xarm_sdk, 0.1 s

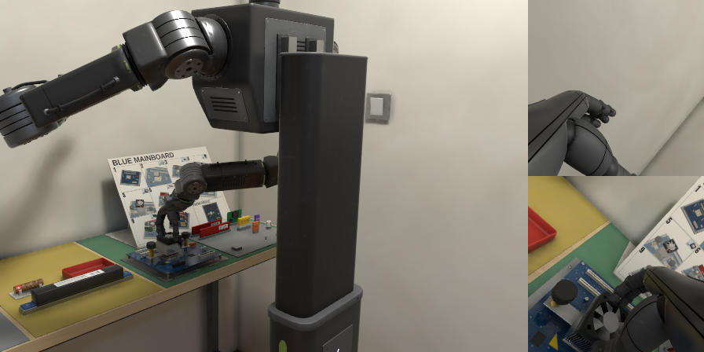R 426 -23 883, -1 1 -100, 100 -2 -1, 45, tips 13 10 104, 20 67 105, 6 67 105, -8 35 47, -18 35 43. L 582 74 1306, -12 -98 17, -96 7 -27, 81, tips 13 10 103, 18 -89 104, 3 -89 105, -11 -90 102, -24 -88 86. Base. Camera -622 763 1330, 64 -74 -21, -75 -66 2
right.set_servo_cartesian([426.3, -23.4, 883.0, -179.5, -0.8, 88.6])
right.set_gripper_position(473)
right.move_thumb(12.8, 9.8, 104.3)
right.move_index(20.1, 67.2, 105.4)
right.move_middle(5.7, 67.4, 105.0)
right.move_ring(-8.5, 35.0, 47.4)
right.move_little(-18.3, 35.0, 43.3)
left.set_servo_cartesian([582.4, 73.8, 1306.0, -57.5, -71.0, 141.9])
left.set_gripper_position(850)
left.move_thumb(12.7, 10.3, 103.3)
left.move_index(17.7, -89.0, 104.3)
left.move_middle(3.3, -89.5, 105.3)
left.move_ring(-10.6, -90.1, 102.1)
left.move_little(-23.6, -87.9, 85.7)
base.move(0.0, 0.0, 0.0)

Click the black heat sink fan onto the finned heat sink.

right.set_servo_cartesian([426.7, -24.2, 881.6, -179.5, -0.7, 88.6])
right.set_gripper_position(318)
right.move_thumb(12.9, 29.8, 101.3)
right.move_index(19.1, 57.0, 104.3)
right.move_middle(5.4, 58.2, 103.1)
right.move_ring(-8.5, 35.1, 47.2)
right.move_little(-18.3, 35.0, 42.3)
left.set_servo_cartesian([582.6, 73.7, 1306.0, -57.6, -71.0, 142.1])
base.move(0.1, 0.0, 0.0)
